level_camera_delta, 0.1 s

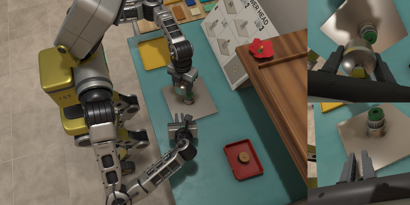R 60 987 411, -5 54 84, 100 1 6, 13. L 73 908 513, 4 99 -11, 82 -10 -56, 58. Base. Camera 1034, -4 90 44, 100 5 0

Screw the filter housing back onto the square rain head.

R499505497501501499500 L514511475510501503490 B500500500
